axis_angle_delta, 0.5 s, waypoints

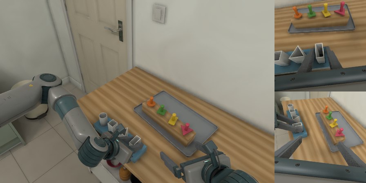R 507 -273 155, 60 52 -62, 65 -76 0, 128. L 525 -92 68, 70 -23 -67, -32 -95 0, 40. Camera 131 -259 719, 70 29 -65, 39 -92 1

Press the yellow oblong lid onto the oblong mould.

right gripper: 12.8
left position: 0.5 -0.5 6.1; rotation: -0.09 -0.05 -0.99 5.3
